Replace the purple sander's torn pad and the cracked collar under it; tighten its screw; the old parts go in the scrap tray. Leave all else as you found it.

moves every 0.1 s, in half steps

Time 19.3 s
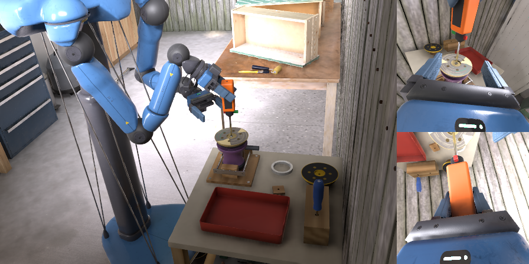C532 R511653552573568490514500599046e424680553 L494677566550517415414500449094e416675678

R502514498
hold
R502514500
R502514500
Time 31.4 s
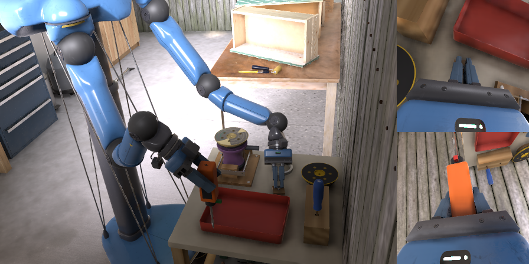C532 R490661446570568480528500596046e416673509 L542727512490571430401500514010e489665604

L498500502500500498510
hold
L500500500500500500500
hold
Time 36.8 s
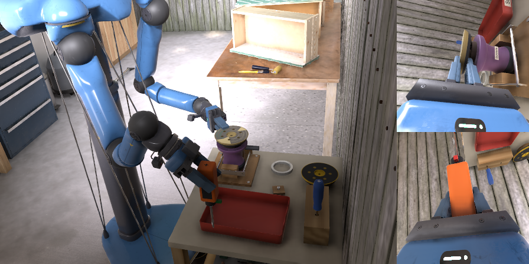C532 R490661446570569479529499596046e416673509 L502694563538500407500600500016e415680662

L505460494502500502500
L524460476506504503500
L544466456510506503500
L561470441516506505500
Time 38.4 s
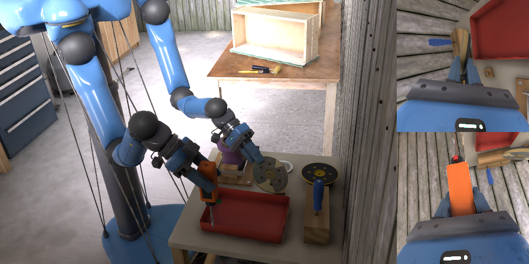C532 R490661446570569479529499596046e416673509 L524692498554560441459580544016e461678606

L463550425513466515500
L473554444509474511500
L481560467507486507500
L491560489502494504500
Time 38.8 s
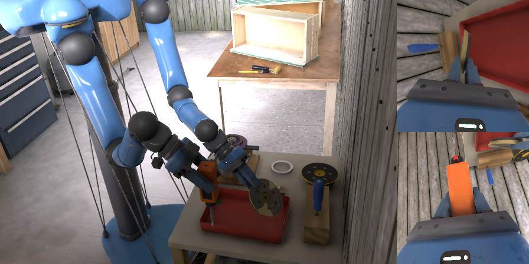C532 R490661446570569479529499596046e416673509 L520703487558568455447573542016e461669590

L496554500
L498540504
L498526502
L500512502
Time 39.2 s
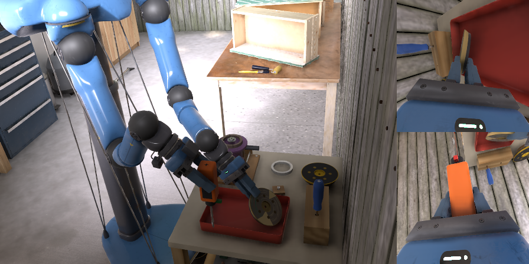C532 R490661446570569479529499596046e416673509 L519712487558568455446573541016e461668590

hold
hold
hold
L494512504500500500517
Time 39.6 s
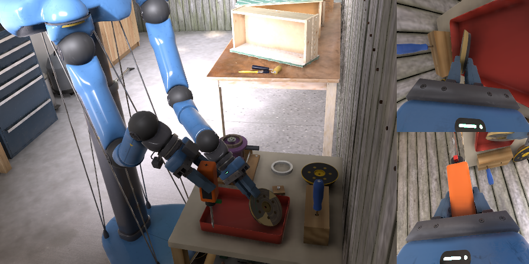C532 R490661446570569479529499596046e416673509 L519713487558568455446573541016e461668590

L489524509500500500538
L485534513
L483542513502500502540
L487532509500500500540
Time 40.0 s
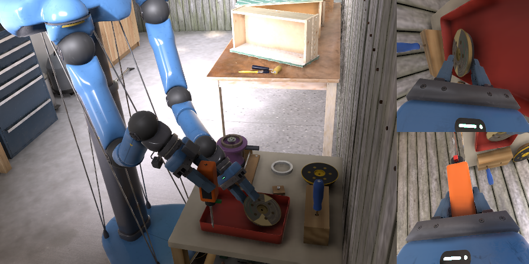C532 R490661446570569479529499596046e416673509 L517719489558568455446573541043e459670592

L489526509500500500527
L491514507
hold
hold
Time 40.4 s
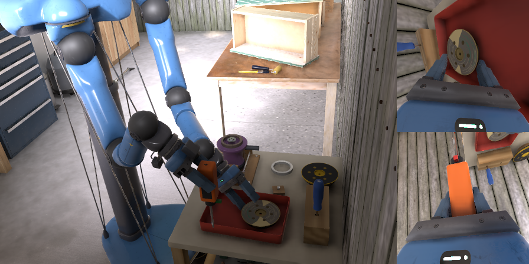C532 R490661446570569479529499596046e416673509 L515723491558568455446573541070e458671593

hold
L491492507
L483480513
L485456513
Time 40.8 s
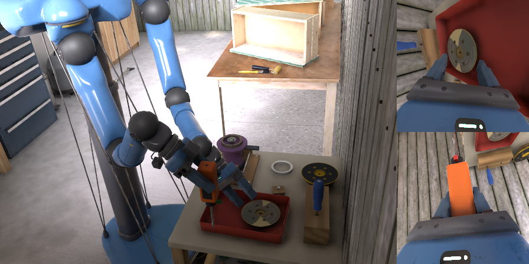C532 R490661446570569479529499596046e416673509 L513721492558568455446573541070e457673595

L493434511502502500524
L496424520512516495500
L497422538521532490500
L495424559529546485500
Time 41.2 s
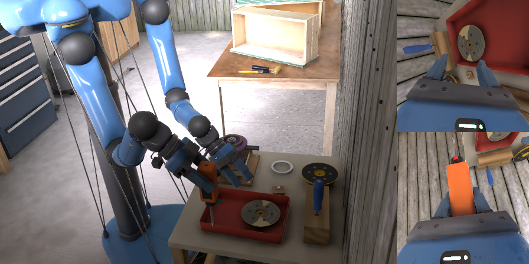C532 R490661446570569480529499596046e416673509 L512703498554570453458570557075e457676600

L494426573536558479500
L493432583540568476500
L491442587540572475500
L492460589540576473500
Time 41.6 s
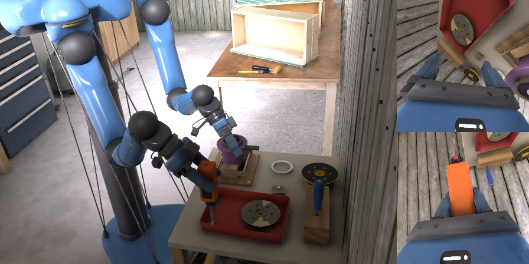C532 R490661446570569479529499596046e416673509 L510689517542575449509552585094e457680611

L492476589540578473500
L492488589536578471500
L492498591533580469500
L492508593533580469500
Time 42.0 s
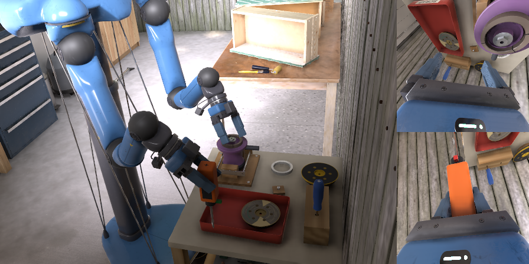C532 R490661446570569480529499596046e416673509 L508687534530580448561525575094e456684622

L492514589530578471500
L494516569522562478500
L496514547515542485500
L498508524509522491500
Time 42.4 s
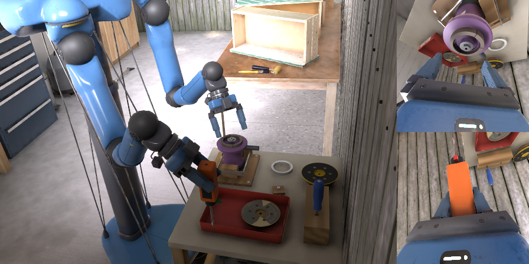C532 R490661446570569479529499596046e416673509 L507690550521584450592501539094e454686630

hold
L500500502
L500500502
hold
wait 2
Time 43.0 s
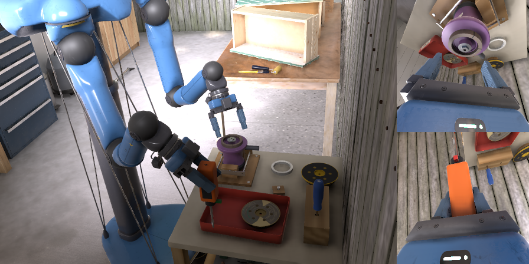C532 R490661446570569479529499596046e416673509 L507690550521585451592500538094e453686630

hold
L500514500500502500500
L500528500
L498530502
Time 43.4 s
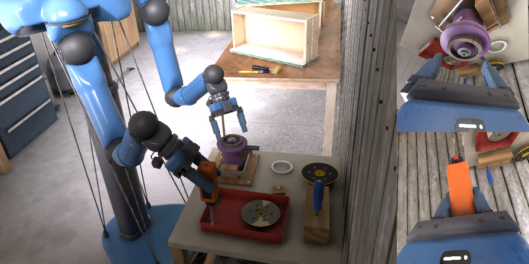C532 R490661446570569479529499596046e416673509 L507694550520585451593500538094e452686632

L498526502
L500522500
L500518500500500502460
L500510500500500502460
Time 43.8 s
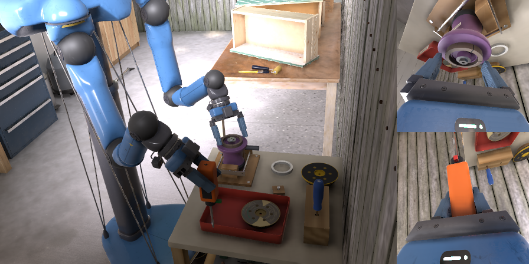C532 R490661446570569479529499596046e416673509 L507699550519585451593501538094e451686634

L500504500500500500460
L498500500500500498460
L498500502500500500460
L500500502500500500490
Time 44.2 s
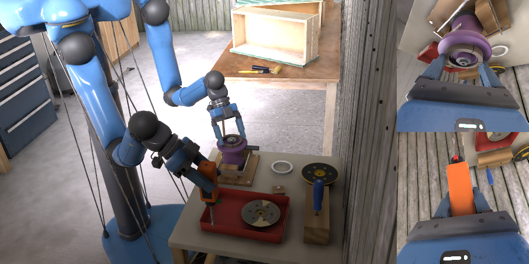C532 R490661446570569479529499596046e416673509 L507699550519585451593500538079e451686634

L500500500500500500490
L500500500500500500490
hold
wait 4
L500488500
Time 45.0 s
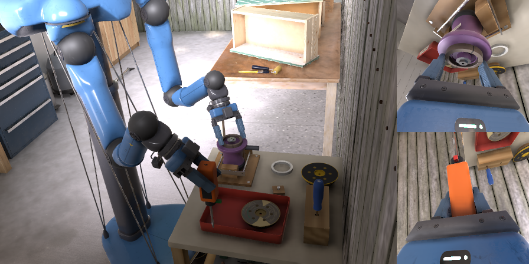C532 R490661446570569479529499596046e416673509 L507699550519585451593501538079e451686634

L498474498
L497464484500496500500
L495460464500490500500
L488470435500482500500
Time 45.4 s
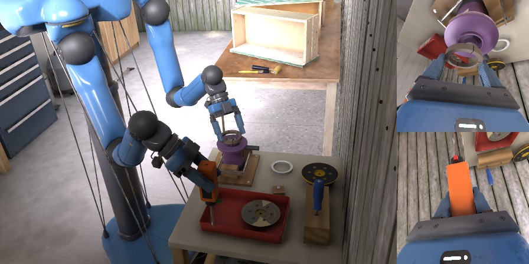C532 R490661446570569479529500596046e416673509 L506691545522585452590500543079e454685629

L484488409500476500500
L483504397500474500500
L481516397498476500500
L482530401498482498500
